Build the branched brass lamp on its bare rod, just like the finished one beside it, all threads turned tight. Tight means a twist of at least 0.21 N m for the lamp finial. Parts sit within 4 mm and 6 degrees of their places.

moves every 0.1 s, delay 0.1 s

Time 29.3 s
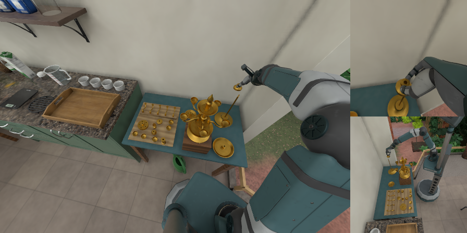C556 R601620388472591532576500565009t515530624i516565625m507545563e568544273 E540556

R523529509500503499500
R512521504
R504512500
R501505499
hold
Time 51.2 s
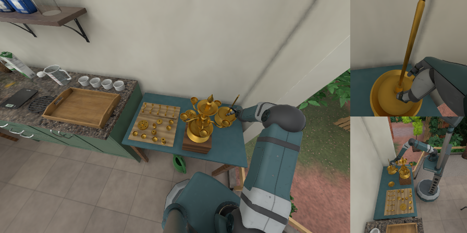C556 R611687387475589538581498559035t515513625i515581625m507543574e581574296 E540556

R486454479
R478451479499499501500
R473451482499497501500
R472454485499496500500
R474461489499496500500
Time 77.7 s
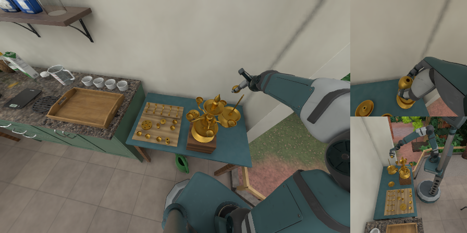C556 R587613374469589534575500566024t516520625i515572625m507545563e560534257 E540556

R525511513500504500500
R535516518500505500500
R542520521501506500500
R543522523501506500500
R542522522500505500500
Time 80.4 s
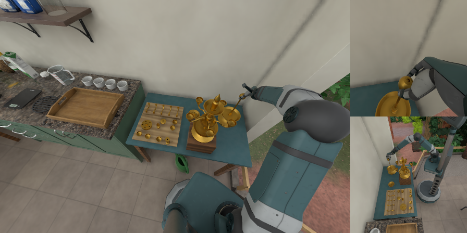C556 R617648391479591536578494562024t516520625i515572625m507545563e577555284 E540556

R501543500
R501546499
R501546499
R501545499
R501542499
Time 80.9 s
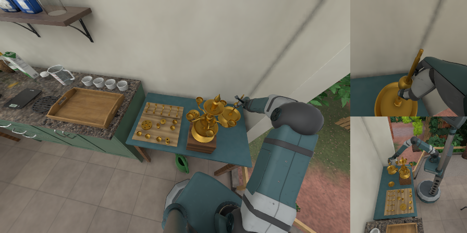C556 R617672391479591535578494562024t516520625i515572625m507545563e580567292 E540556

R501535499
R501527499
R501517499
R501510499
R501504499
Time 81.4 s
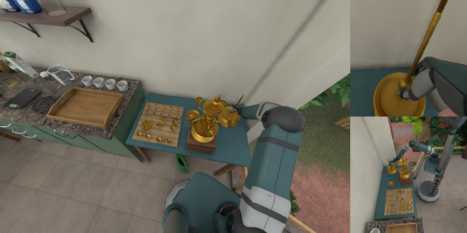C556 R617688391479591536578494562024t516520625i515572625m507545563e583578298 E540556

R500500500
hold
hold
Rt500514497i502487497
Rt500505499i501495499
Rt500499500i500501500
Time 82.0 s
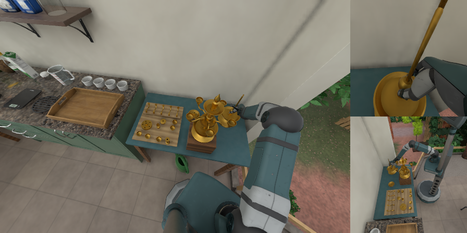C556 R617689391479591536578494562024t516519625i516572625m507545563e583579298 E540556

R500500500t500497500i499503500
Rt500495500i499505500
Rt500491500i500511500m500499505
Rt499493500i500508500m500499506
Rt499497500m500500506
Rm500500506
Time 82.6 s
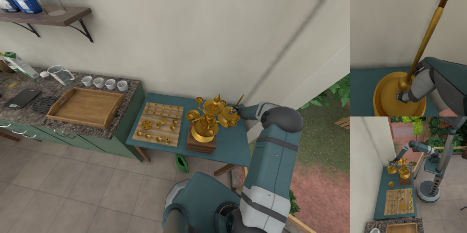C556 R617689391479591536578494562038t516510625i515583626m507544568e583579298 E540556

Rm500500505
Rm500499504
hold
hold
R501495497
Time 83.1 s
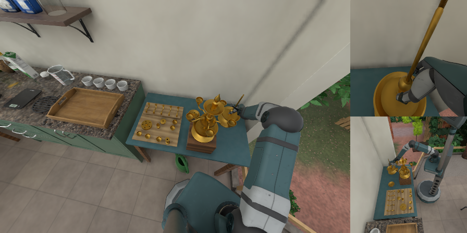C556 R617689391479591536578494562038t515510625i515583626m507543574e583579298 E540556

R503488495500501500500
R505478491
R507468487500502500500
R505456484
R502448482499502500500
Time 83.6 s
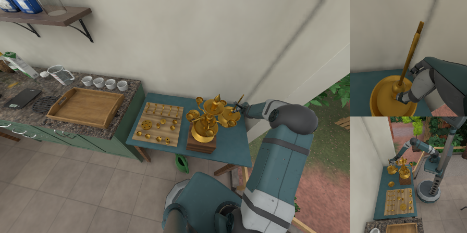C556 R619677387480591536580494560038t515511625i515583626m507543574e583571294 E540556

R495444482499501501500
R488442483499500501500
R480443485498498501500
R474445487498497501500
R469448490498496501500
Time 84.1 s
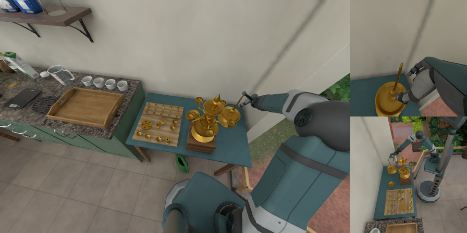C556 R613647378479591535579495561038t515511625i515583626m507543574e575550278 E540556

R464451492498495501500
R458454494497494502500
R454458496497493502500
R449464499497491501500
R445469501497490501500
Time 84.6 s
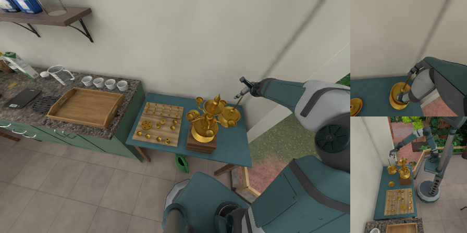C556 R589620374473592528571500570038t515511625i515583626m507543574e561536260 E540556

R442474503497489501500
R439480504497489501500
R437487504497488501500
R436493504497488501500
R435498504498488501500
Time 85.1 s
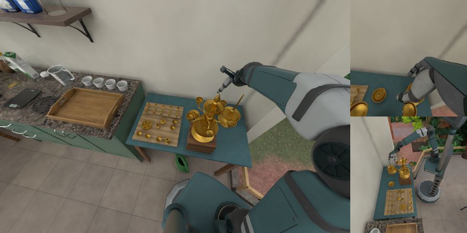C556 R558611375467593517555504584038t515511625i515583626m507543574e554534257 E540556

R435503503499488501500
R436509501500488501500
R436513500500489501500
R438518499500490501500
R439521498501490501500
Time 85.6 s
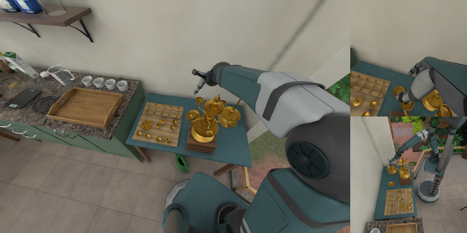C556 R525616375464593508536506593038t515511625i515583626m507543574e547535261 E540556

R440524496502490502500
R442527496502491502500
R444531496502491502500
R445533496502492502500
R447535497501492502500
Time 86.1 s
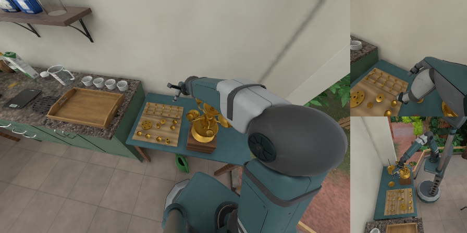C556 R494631373460592504519503598038t515511625i515583626m507543574e537540269 E540556

R449537498501493502500
R450539499502493502500
R451540499502493502500
R453541501502494502500
R456543502501495502500
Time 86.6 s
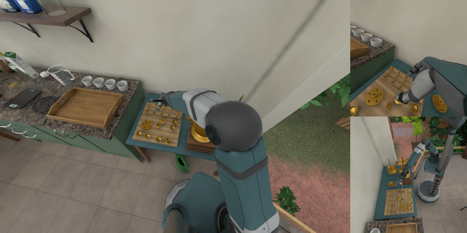C556 R468652373457590501506502600038t515511625i515583626m507543574e524553281 E540556

R458546502501495502500
R459548503501495502500
R463549504501496502500
R467551504501496501500
R472554503501497501500
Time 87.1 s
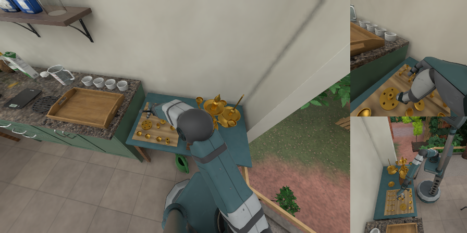C556 R448676375456590498498501600038t515511625i515583626m507543574e512570289 E540556

R478554503501498501500
R486549502501499501500
R493540502
R498527502
R501517501
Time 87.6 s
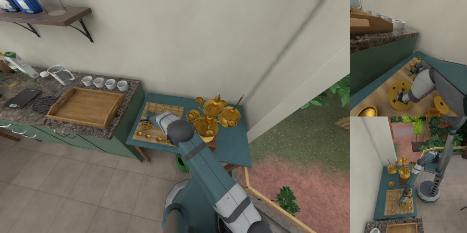C556 R439702376455589497494500600038t515511625i515583626m507543574e504595296 E540556

R501508500
hold
R501500500500500500500
R501500500
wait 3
R500503500t500510500i500488500
R500507500
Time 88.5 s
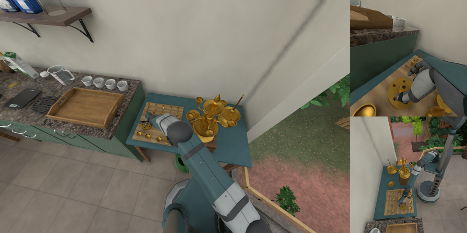C556 R439704376455589497494500600038t515511625i515583626m507543574e504597296 E540556

R501514500t500510500i500494500
R501518500t500504499i500495499
R500515500t500503500i500498500
R500510500t500503499i501493499
R501505500t500499500i501500500
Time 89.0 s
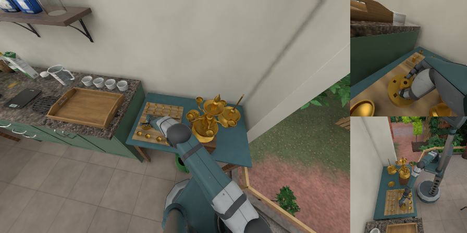C556 R439711376455589497494500600020t515522624i515571625m507543574e503604297 E540556

Rt499500500i500501500
Rt500499500
hold
Rt500505500i499496500
Ri500496500
Rt500505500i500495500
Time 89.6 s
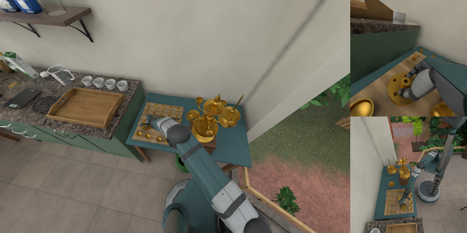C556 R439712376455589497494500600019t515523624i515570625m507543574e503604297 E540556

Rt500504500i500495500
Rt500504500i500495500
R500500500t500499500i500495500
Rt500504499i500496499
Rt501511497i502490497m500500498
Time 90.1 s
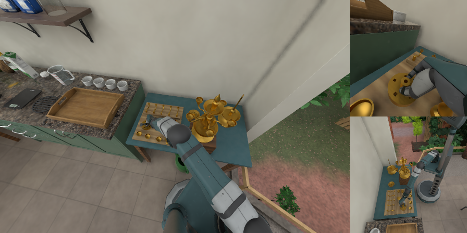C556 R439712376455589497494500600011t515527624i515564626m507543574e503604297 E540556

Rt502518495i503485495m500500497
Rt502519494i503484494m500500497
Ri502483494m500500497
Ri502483494m500500497
Rt501518495m500500497
Rm500500497
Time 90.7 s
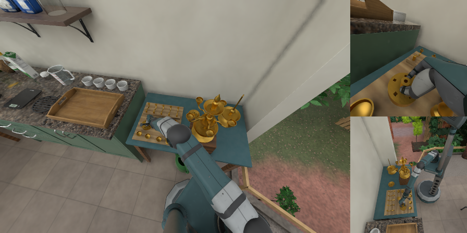C556 R439712376455589497494500600009t515529624i515563625m507544568e503604297 E540556

hold
R500498500m500500497
R500494500
R500486500m500500497
R501472500
R504459500
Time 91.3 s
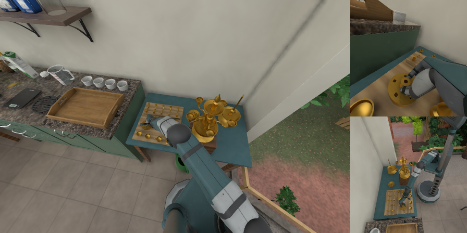C556 R440709376455589497494500600009t513529624i515563625m507544564e504599296 E540556

R512447501501502501500t504518494m499501499
R521441502500503501500
R529441504500504500500
R534444505500505500500
R539448506500506500500
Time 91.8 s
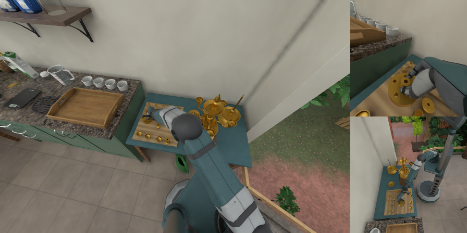C556 R450681378454589500500499600010t514529624i515563625m506544563e512574292 E540556

R542450506499506499500
R545451507499506499500
R546453508500507500500
R547455510499508500500
R549456511499508499500
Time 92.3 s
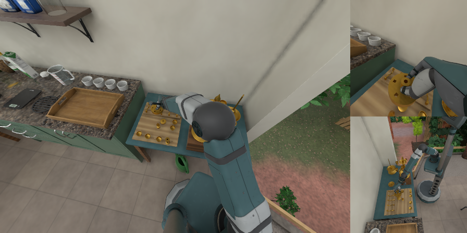C556 R470658381455589505511500599010t514529624i515563625m506544563e523559286 E540556

R550457511499508499500
R550459511499508499500
R551460512498509499500t505518495
R552461512498509500500
R553463512499509500500
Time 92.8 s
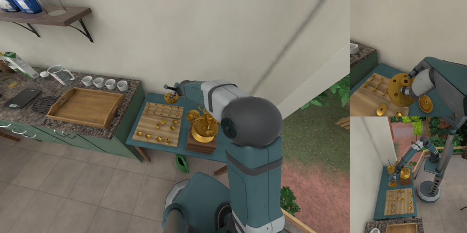C556 R496637387457590510526502596010t514529624i515563625m506545563e536547279 E540556

R555465511499509499500
R557468509499509499500
R559471508499510500500
R561475505500511500500
R562479503500511500500
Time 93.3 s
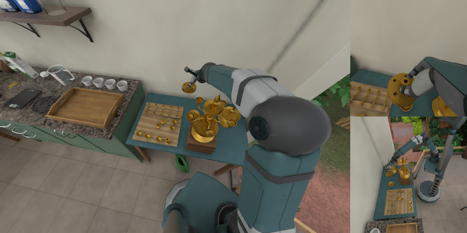C556 R529618393460590516545504589010t516529624i515563625m506545563e548542273 E540556

R564484500501511500500
R565489497502511500500
R565494495502511499500
R565498494501511499500
R565502494501511499500
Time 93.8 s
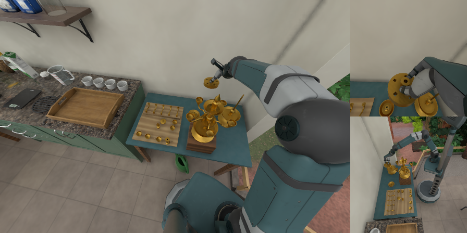C556 R559613393463590525560502580010t516529624i515563625m506545563e555540271 E540556

R565506494502511499500
R564509495502511499500
R563511496501510500500t502518494
R562515497500510500500
R559518497500509499500
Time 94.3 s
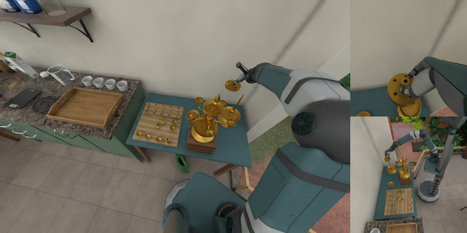C556 R594618391470589534575501566010t516529624i515563625m506545563e565543272 E540556

R550520498501507499500
R538519499501506500500
R522516499
R510511498500501500500
R503504498
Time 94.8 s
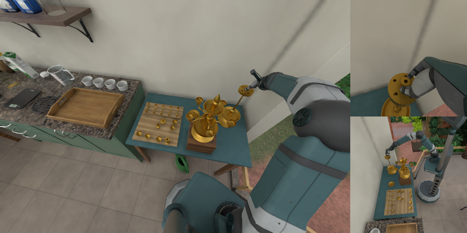C556 R617630391474589537583500556010t515529624i515563625m506545563e574550278 E540556

R501500498
hold
R500498499500500500500
hold
hold
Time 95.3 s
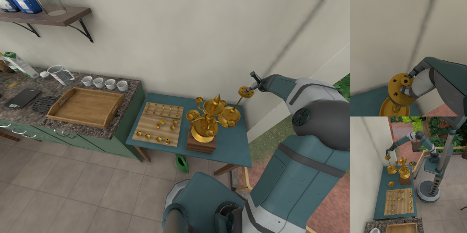C556 R617631391474589537583500556010t515529624i515563625m506545563e575550279 E540556

hold
hold
hold
R499496499
hold
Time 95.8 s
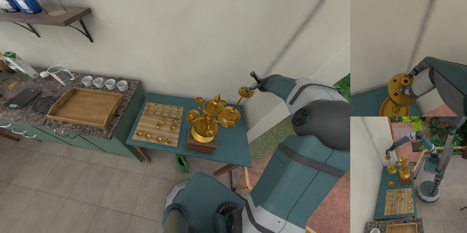C556 R617631391474589537583500556010t515529624i515563625m506545563e575550279 E540556

hold
hold
R499501498501501500500
R499504498503502501500
R499507499503502501500
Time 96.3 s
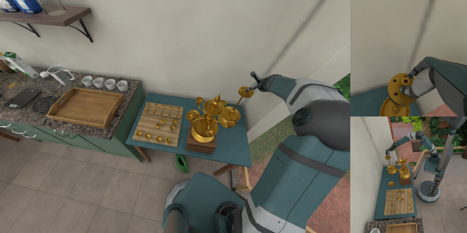C556 R617631390474589538583500556010t515529624i515563625m506545563e574550278 E540556

R499510499502502501500
R499513499
R500513499
R500513499
R500517499
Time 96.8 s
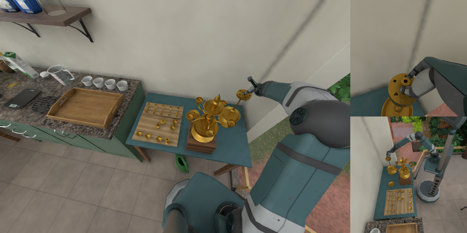C556 R617639390474587541585500553010t515529624i515563625m506545563e575552281 E540556

R500524499
R500532499
R500539499
R500542499
R499542499
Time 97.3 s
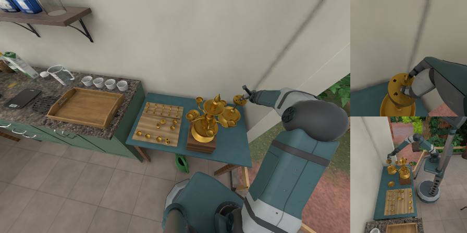C556 R617654390474587541585500553010t515529624i515563625m506545563e578558286 E540556

R499539499
R500532499
R500524498
R500515498
R500508499
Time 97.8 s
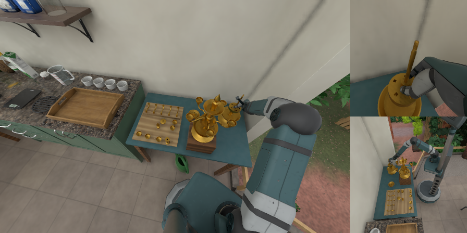C556 R617674390474587541584500553010t515529624i515563625m506545563e581569293 E540556

R500502499
R500499499
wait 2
R499500499t502513497i502486496
Rt501505499i501495499
Rt500499500i500501500
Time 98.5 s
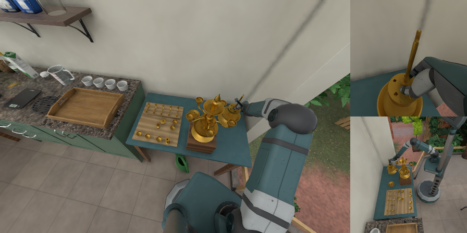C556 R617677390474587542585500553010t515529624i515564626m506545563e582571294 E540556

R500500500500500500500t500497500i500503500
Rt500495500i500504500
Rt500484500i500515500m500501504
Rt500487500i500513500m500499506
Rt500492500m500500506
Ri500502500m500500506
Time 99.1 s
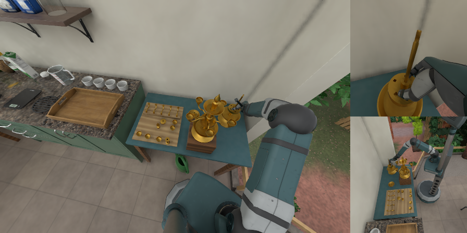C556 R617677391474587542585500553030t515516624i515577626m506545566e582571294 E540556

Rm500500505
R500499499m500499504
R499498499501499499500
R499497498503499497500
R498498497504498495500m500500501
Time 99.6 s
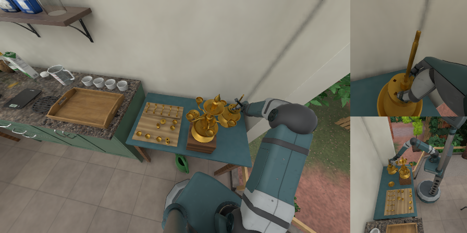C556 R617677390475587542584499554032t515514624i515579626m506543573e582570294 E540556

R498499497505497495500
R498502498503498496500
R499504499
hold
hold
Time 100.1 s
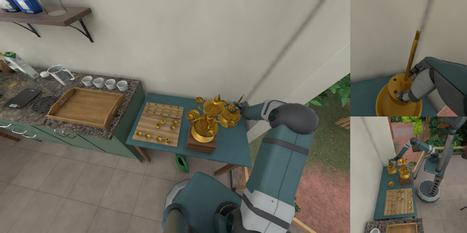C556 R616677390479586546582490556032t515514624i515579626m506543574e581570294 E540556

R501502499
R502502498
R503502497500501500500t499499500
R504502496
R505502496500501500500
R505502496500501500500t497499500
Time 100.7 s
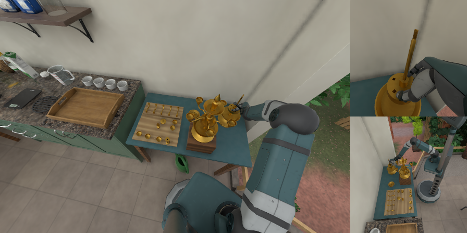C556 R617677388479586546583490556032t517515624i515579626m506543574e582570293 E540556

R505501496t496499500
R505501496500501500500
R506501497t495499500
R504502498
R502502499
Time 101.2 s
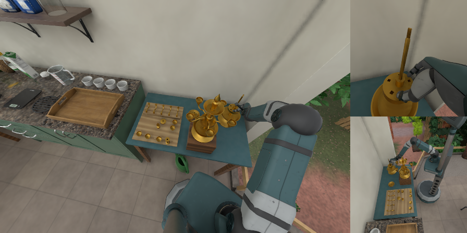C556 R620677387480586547584490554032t516514624i515579626m506543574e583569293 E540556

hold
R501500499
R501497499
R501495500
R500494500t500499500
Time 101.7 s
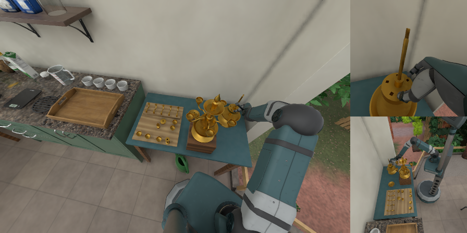C556 R620676386480586547584490554032t513514624i515579626m506543574e583569292 E540556

Rt502500500
hold
R500500500500500500500t502501500
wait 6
R501501500
hold
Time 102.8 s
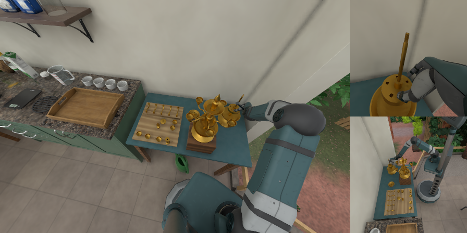C556 R620675387480586547583490554032t515514624i515579626m506543574e582568292 E540556

hold
hold
R497500502
R495501505500499500500
R493502506500498500500
R492503507
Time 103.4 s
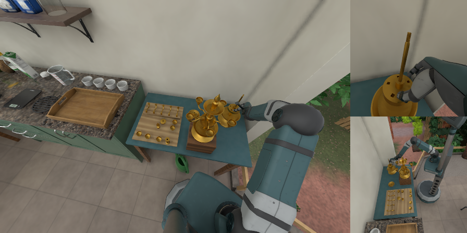C556 R619675388480586547583490555032t515514624i515579626m506543574e582569293 E540556

R495504505500499500500
R498505502
R499504500
hold
R501502499
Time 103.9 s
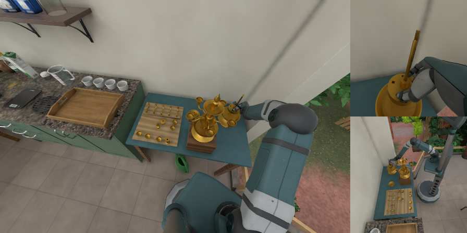C556 R617677390479586546582490556032t516515624i515579626m506543574e581570294 E540556

Rt498499500
R502502498
R502502498t497499500
hold
hold
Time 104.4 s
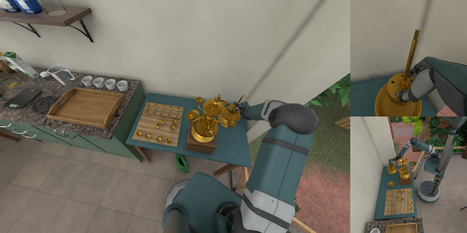C556 R617677389479586546582490556032t517515624i515579626m506543574e582570294 E540556

R501500499t497499500
R501498499
R501495499t497499500
R501494499t499499500
Rt501500500
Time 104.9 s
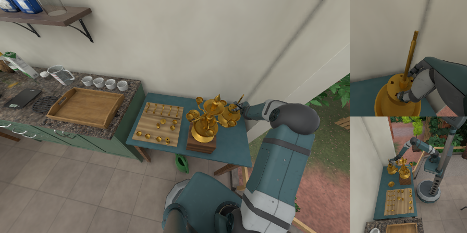C556 R617676389479586546582490556032t514514624i515579626m506543574e581569293 E540556

hold
hold
hold
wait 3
R501495498
R502489495500501500500
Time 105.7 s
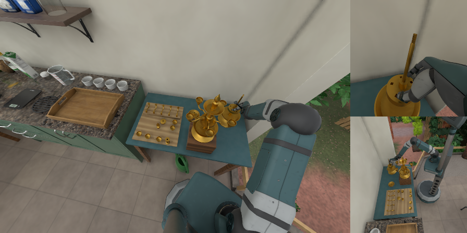C556 R617675389479586546582490556032t514514624i515579626m506543574e581569293 E540556

R504481490
R505474485500502500500
R499469480498500500500
R491466477495498499500
R482462474492495498500
